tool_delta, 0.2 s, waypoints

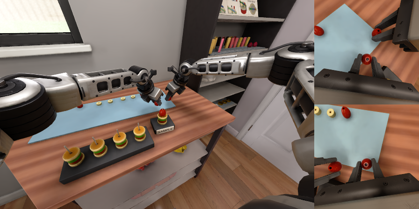R 69 326 514, -30 91 29, 68 0 73, 29. L -2 319 456, 32 85 41, 78 0 -62, 29. Base. Camera 387, 0 59 81, 100 0 0

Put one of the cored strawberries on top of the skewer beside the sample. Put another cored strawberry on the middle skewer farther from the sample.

R502464473499500502499 L481500454503500496499 B500500500
